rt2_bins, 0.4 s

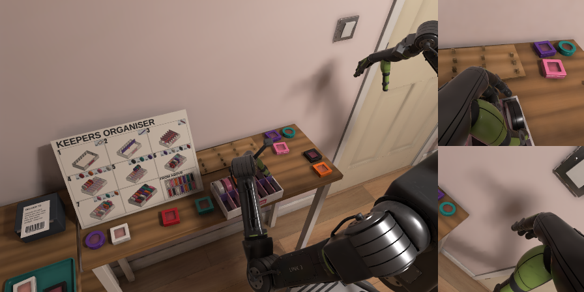R 450 -333 1077, 0 0 -100, 100 0 0, 96, tips 15 -12 123, 21 106 124, 4 106 125, -13 107 122, -28 104 102. L 488 101 841, -17 -62 -76, -98 13 12, 37, tips 15 -11 124, 15 -82 125, 7 -43 70, -9 -40 61, -22 -40 56. Base. Camera -24 613 1621, 61 -39 -69, -54 -84 -1

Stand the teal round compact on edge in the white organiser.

0 128 128 128 128 128 128 0 128 128 128 128 128 128 128 128 128 128 128 128 128 128 128 133 123 150 136 119 119 160 128 128 128 128 128 128 128 128 129 128 128 129 128 128 130 128 128 128
